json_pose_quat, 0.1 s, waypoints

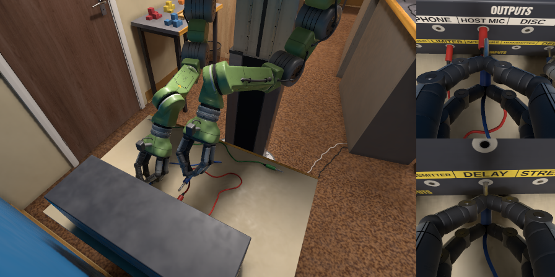R 638 -83 70, 64 0 -77, 1 -100 0, 0, tips 18 -3 145, 18 6 146, -18 9 146, -18 -8 146. L 599 56 163, 64 0 -77, 0 -100 0, 0, tips 18 2 145, 18 -6 146, -18 -8 147, -18 8 147. Base. Camera 877 272 662, -59 -34 -73, -48 88 -2
{"right": {"position": [0.638, -0.083, 0.070], "rotation": [0.000, -0.941, -0.005, -0.337], "gripper": 0.000, "thumb": [0.018, -0.003, 0.145], "index": [0.018, 0.006, 0.146], "middle": [-0.018, 0.009, 0.146], "ring": [-0.018, -0.008, 0.146]}, "left": {"position": [0.599, 0.056, 0.163], "rotation": [0.001, 0.940, -0.001, 0.341], "gripper": 0.000, "thumb": [0.018, 0.002, 0.145], "index": [0.018, -0.006, 0.146], "middle": [-0.018, -0.008, 0.147], "ring": [-0.018, 0.008, 0.147]}, "base": [0.000, 0.000, 0.000]}

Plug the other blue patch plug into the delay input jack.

{"right": {"position": [0.663, -0.083, 0.073], "rotation": [0.000, -0.941, -0.005, -0.338], "thumb": [0.018, 0.028, 0.122], "index": [0.018, -0.039, 0.108], "middle": [-0.018, -0.037, 0.110], "ring": [-0.018, 0.036, 0.110]}, "left": {"thumb": [0.018, -0.027, 0.123], "index": [0.018, 0.037, 0.111], "middle": [-0.018, 0.037, 0.111], "ring": [-0.018, -0.037, 0.111]}, "base": [0.001, 0.000, 0.000]}
